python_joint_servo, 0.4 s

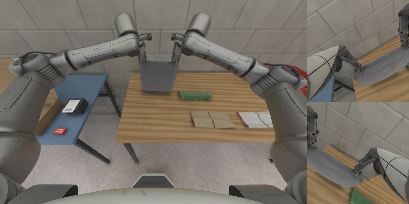R joints 71 49 -52 106 51 -81 68, 739 -126 342, 9 14 -99, 100 2 9, 0, tips 18 45 134, 25 52 135, 6 57 137, -11 52 132. L joints 79 44 -61 103 52 -79 76, 740 59 342, 9 -15 -99, -100 2 -9, 0, tips 17 -45 135, 26 -51 135, 8 -58 137, -11 -52 132. Torso joints 748. Base. Head 0 49. Camera 136 0 643, 66 0 -75, 0 -100 0
right.servo_j([1.239, 0.847, -0.902, 1.845, 0.895, -1.413, 1.191])
right.gripper.move(0.000)
right.move_thumb(0.018, 0.045, 0.134)
right.move_index(0.025, 0.052, 0.135)
right.move_middle(0.006, 0.057, 0.137)
right.move_ring(-0.011, 0.052, 0.132)
left.servo_j([1.376, 0.772, -1.072, 1.801, 0.901, -1.370, 1.331])
left.gripper.move(0.000)
left.move_thumb(0.017, -0.045, 0.135)
left.move_index(0.026, -0.051, 0.135)
left.move_middle(0.008, -0.058, 0.137)
left.move_ring(-0.011, -0.052, 0.132)
torso.move(0.748)
base.move(0.000, 0.000, 0.000)
head.move(0.001, 0.848)

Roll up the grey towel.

right.servo_j([1.174, 0.870, -0.906, 1.957, 0.920, -1.462, 1.245])
right.move_thumb(0.022, 0.080, 0.116)
right.move_index(0.020, 0.032, 0.125)
right.move_middle(0.006, 0.044, 0.130)
left.servo_j([1.318, 0.794, -1.082, 1.911, 0.926, -1.410, 1.378])
left.move_thumb(0.020, -0.073, 0.123)
left.move_index(0.021, -0.038, 0.129)
left.move_middle(0.006, -0.045, 0.132)
left.move_ring(-0.011, -0.051, 0.132)
